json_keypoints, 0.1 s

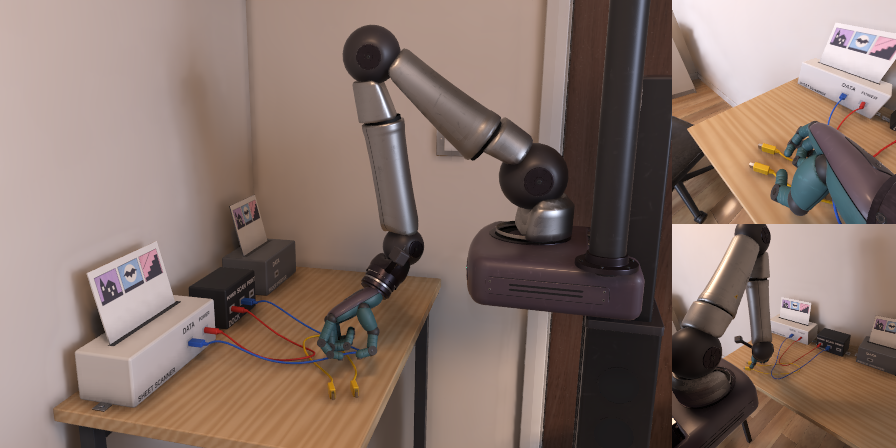R 341 177 42, -20 42 -88, 91 41 0, 10, tips 17 29 106, 18 65 107, 7 43 74, -10 40 66, -21 39 60. Base. Camera 8 1177 551, 33 -91 -24, -94 -33 -1
{"arm": {"points": [364.4, 126.6, 147.9, 327.2, 171.1, 41.9, 354.4, 183.5, 41.7], "thumb": [17.3, 29.4, 106.0], "index": [17.6, 65.0, 107.1], "middle": [6.6, 43.5, 74.0], "ring": [-9.6, 40.2, 66.2], "little": [-21.5, 38.9, 59.6]}, "base": [0.0, 0.0, 0.000]}

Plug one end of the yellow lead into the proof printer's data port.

{"arm": {"points": [357.2, 129.2, 143.7, 323.3, 175.5, 37.2, 349.8, 187.9, 38.2], "thumb": [17.4, 30.4, 106.0], "index": [17.8, 64.3, 107.0], "middle": [6.6, 43.5, 74.2], "ring": [-9.6, 40.1, 65.8], "little": [-21.3, 38.9, 59.6]}}
